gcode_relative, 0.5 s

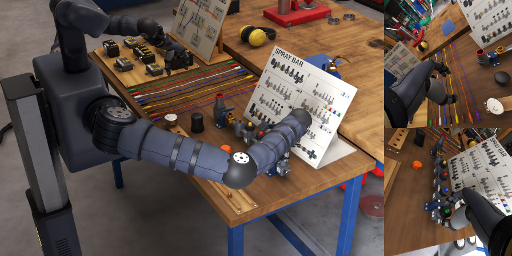R 619 -216 953, 0 0 -100, 42 91 0, 33, tips 15 22 124, 24 71 125, 6 71 125, -10 40 65, -21 38 58. L 496 327 1062, 0 0 -100, -98 -18 0, 60, tips 15 -9 124, 24 -84 125, 6 -85 126, -10 -40 66, -21 -39 60. Base. Camera -232 -1348 1985, 35 76 -55, 89 -45 -5

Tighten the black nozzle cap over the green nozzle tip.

T1 G91 G1 X-0.2 Y0.2 Z0.5 A-0.1 B0.1 C-3.1 S13.4
T1 M100 (thumb) 0.5 9.9 -1.7
T1 M100 (index) -0.9 -6.2 0.1
T1 M100 (middle) 0.0 -5.8 -0.6
T1 M100 (ring) 0.0 0.0 -1.1
T1 M100 (little) -0.2 -0.2 -1.6
T2 G91 G1 X0.0 Y0.0 Z0.0 A0.0 B0.0 C0.0 S60.1
